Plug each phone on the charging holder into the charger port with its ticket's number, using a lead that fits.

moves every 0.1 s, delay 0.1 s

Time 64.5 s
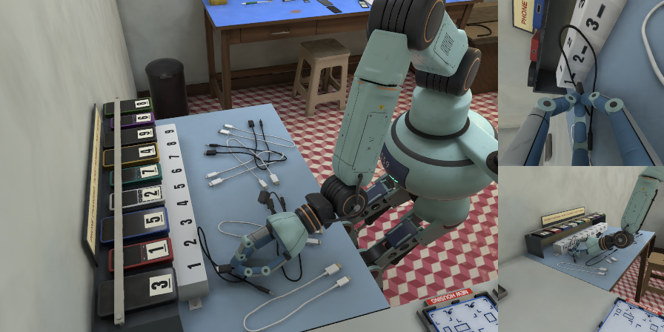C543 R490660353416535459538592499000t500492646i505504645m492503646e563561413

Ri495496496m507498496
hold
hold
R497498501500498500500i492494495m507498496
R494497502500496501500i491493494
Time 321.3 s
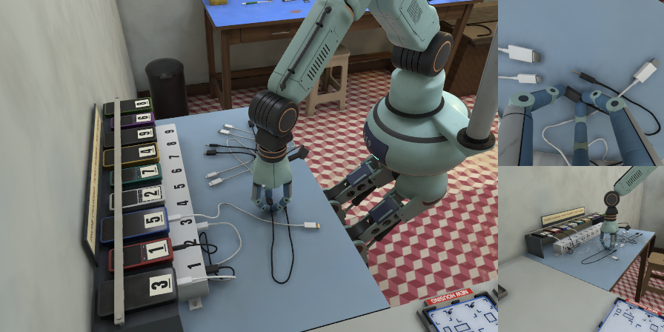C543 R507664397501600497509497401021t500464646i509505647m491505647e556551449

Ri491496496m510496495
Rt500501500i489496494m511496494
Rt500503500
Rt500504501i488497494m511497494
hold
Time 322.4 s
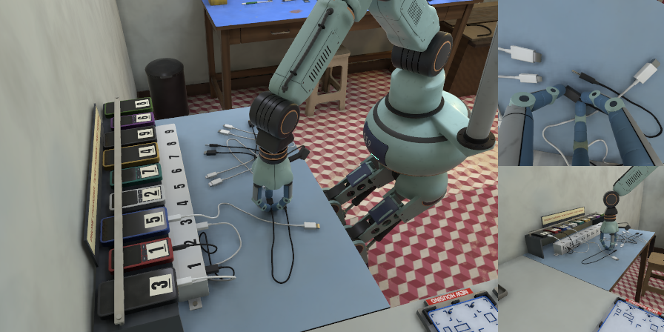C543 R507664397500600502509502400019t500466647i508503647m492503647e556551448

R500494495518500501500t500517493i476488483m524488483
R500495495518500502500t500511496i476491484m524491484
R500496496518500502500
R500497496519500501500m525494485
R500499496519500501500i475493485m525493485
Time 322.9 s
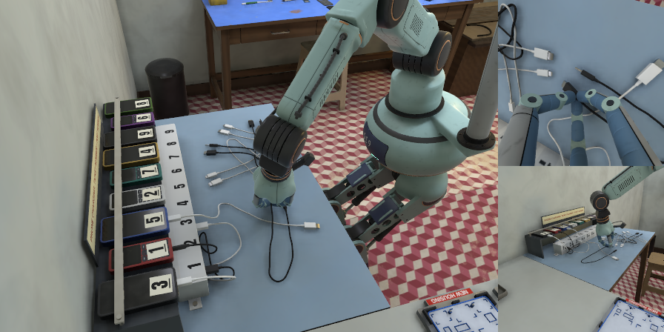C543 R507661396497594533509534406007t500482642i507497645m493497645e556561437

R500500497519499502500t500505499
R501500497518499502500m526493484
R501500497517500501500t500505498i474493483m527493483
R500500498514500501500t500506498i473492483m527492483
R499500499508500501500
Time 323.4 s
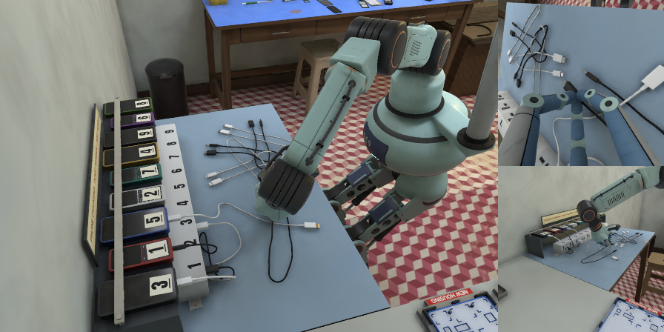C543 R508660395495578562507562422006t500483642i507496647m493496647e556579425

R500500500i472492482m528492482
Rt500505498i471492481
Rt500506498m529492481
hold
hold
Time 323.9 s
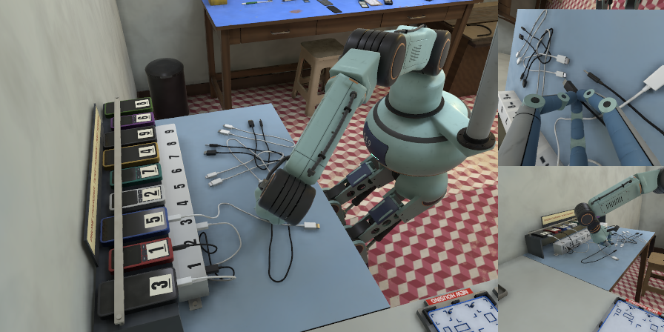C543 R507660395494575565507566425005t500485642i507496648m493496648e557584422

R498493496500491503500
R495486491499481506500t500506497
R494484488499473507500
R493487487500470507500
R492491486500468506500
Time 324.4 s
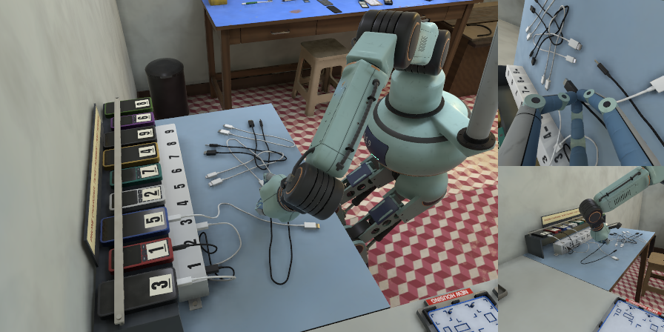C543 R505655391469574559523566429005t500485642i507496648m493496648e561575423

R492494486501467504500
R492496487501467503500
R491497487501467503500
R491499486502467502500
R490501486502467501500
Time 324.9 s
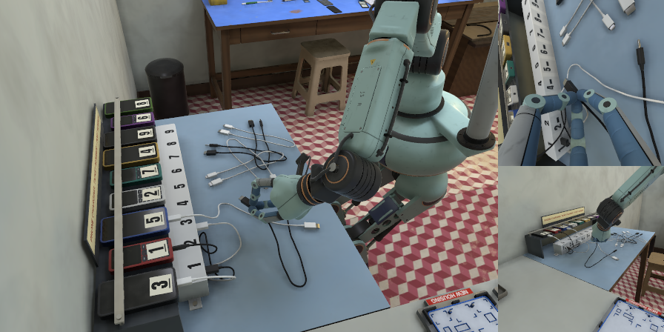C543 R499652382435570530555570455005t500485642i507496648m493496648e568560428

R488504485502467500500
R486506485503467500500
R484508484503467500500
R482511483503468499500
R479515484502472499500
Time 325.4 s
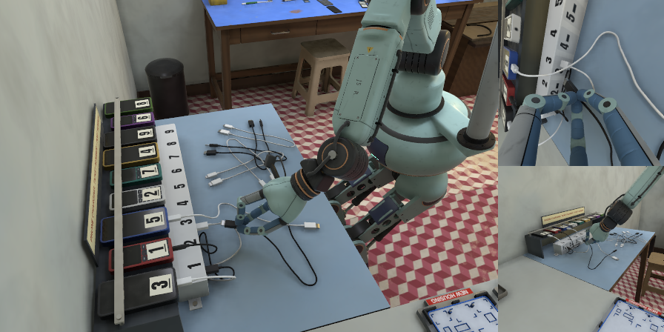C543 R492655372428569491569572500005t500485642i507496648m493496648e567554435

R479516487502477500500
R486510492501487500500
R494504497500495500500
hold
hold
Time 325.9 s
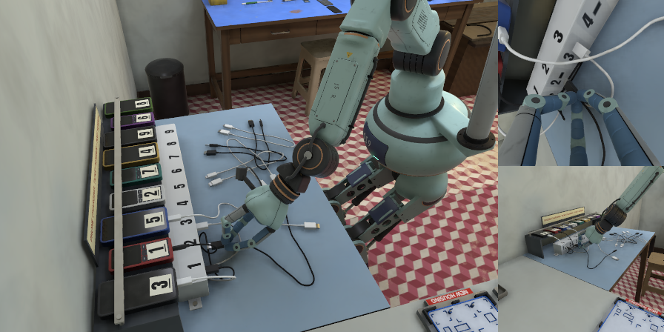C543 R485660367434570474567571522005t500485642i507496648m493496648e561557437

hold
hold
hold
R499499500
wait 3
Rt500505502i501505501m499505501
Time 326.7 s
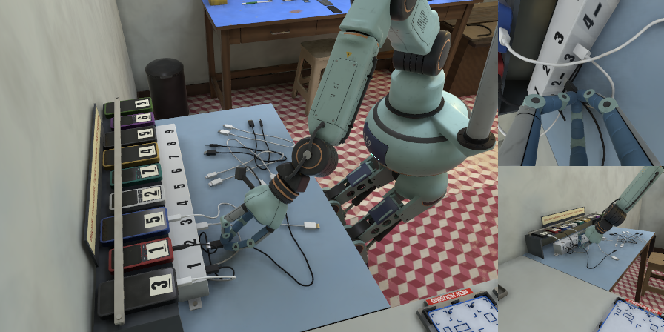C543 R485660367433570474567571521005t500485642i507496648m493496648e560557437

hold
hold
Ri499500499m501500499
Ri499498498m502498498
Ri499499499m501499499
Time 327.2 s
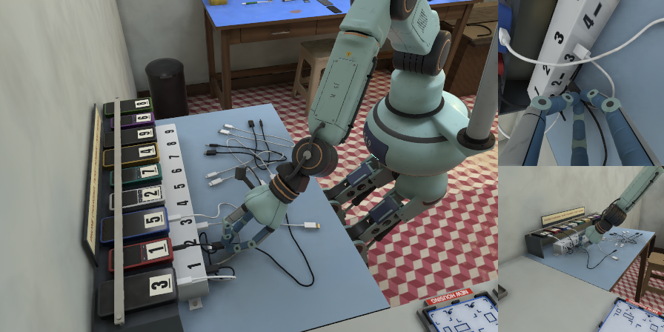C543 R485660367433570474567571521004t500489644i509501649m491500649e560557437

hold
hold
hold
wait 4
Rt500499502i495505498m503507499
hold
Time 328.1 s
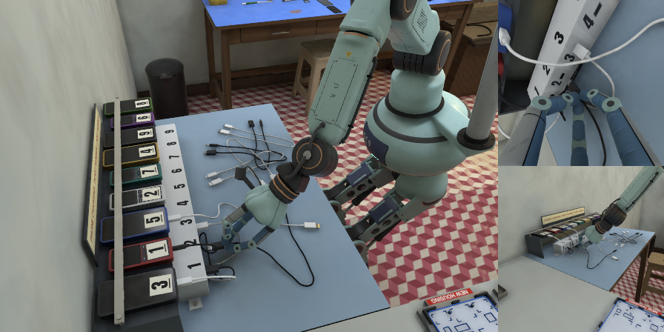C543 R485660367433570474567571521004t500490644i510500649m491500649e560557437

Rm503505499
Ri497499498m503500498
Ri497497498m503498498
hold
hold
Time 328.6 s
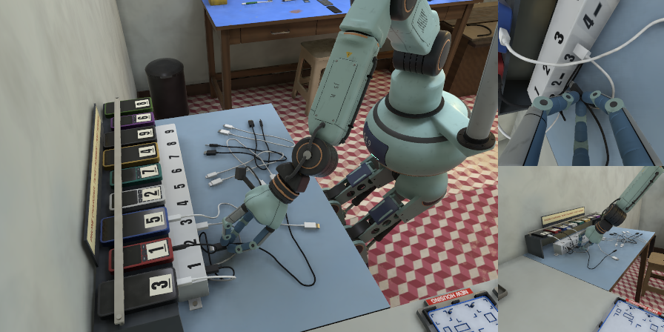C543 R485660367433570474567571521005t500488646i509505648m491505648e560557437

hold
hold
R496498501495500503500
R492496502490499505500
R494497501492498503500
